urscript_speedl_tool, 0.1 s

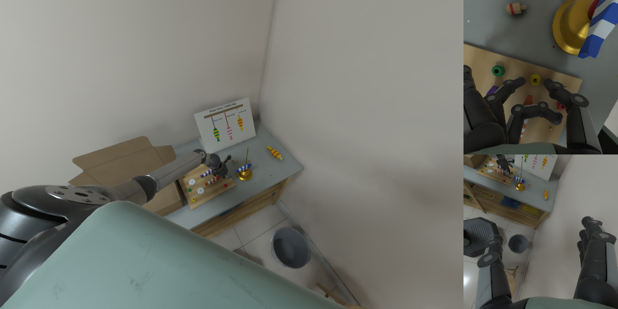R 568 339 76, -34 65 68, 66 -35 66, 126, tips 0 -75 145, 23 74 147, 0 74 147, -23 74 147. L -40 844 508, 23 94 24, 69 1 -72, 29, tips 0 13 145, 23 -103 128, 0 -33 146, -23 22 97. Base. Head 23 52. Camera 887, 0 78 62, 100 0 0

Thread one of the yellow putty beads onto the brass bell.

speedl(in_tool([0.000, 0.000, 0.000, 0.00, 0.00, 0.00]), a=5) # right
rq_move(0) # right
set_thumb([0.000, 0.000, 0.000]) # right
set_index([0.000, 0.000, 0.000]) # right
set_middle([0.000, 0.000, 0.000]) # right
set_ring([0.000, 0.000, 0.000]) # right
speedl(in_tool([-0.018, -0.003, 0.039, 0.00, 0.00, 0.00]), a=5) # left
rq_move(197) # left
set_thumb([0.000, 0.000, 0.000]) # left
set_index([0.000, 0.000, 0.000]) # left
set_middle([0.000, 0.000, 0.000]) # left
set_ring([0.000, 0.000, 0.000]) # left
set_base([0.000, 0.000, 0.00])
set_head([0.00, 0.00])
